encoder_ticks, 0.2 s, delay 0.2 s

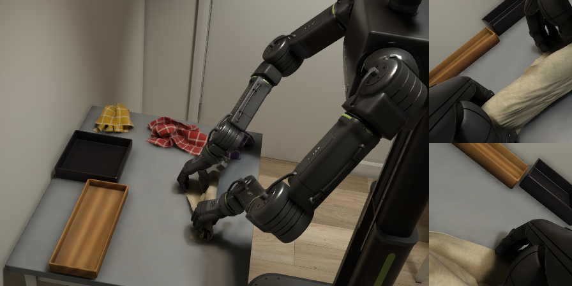R joints 38 19 -91 74 11 -49 88, 443 -29 16, -14 12 -98, 99 1 -14, 43, tips 13 10 104, 18 65 105, 4 66 105, -11 66 102, -23 67 92. L joints 37 32 -102 89 -11 -54 111, 389 94 17, 2 -12 -99, -100 -1 -2, 12, tips 14 -26 105, 18 -51 105, 3 -51 105, -11 -49 104, -24 -48 92. Torso joints 913. Base. Camera 336 1093 1111, 5 -78 -63, -98 -15 11
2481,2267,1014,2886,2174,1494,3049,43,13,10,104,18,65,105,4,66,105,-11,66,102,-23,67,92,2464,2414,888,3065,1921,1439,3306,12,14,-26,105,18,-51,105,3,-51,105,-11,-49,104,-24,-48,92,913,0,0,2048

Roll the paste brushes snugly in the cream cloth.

2471,2271,1016,2893,2148,1492,3065,42,13,15,104,18,63,105,4,68,105,-11,61,102,-23,63,92,2465,2414,888,3064,1923,1438,3306,0,13,-39,101,18,-45,103,4,-49,104,-10,-45,102,-23,-47,92,913,0,0,2048
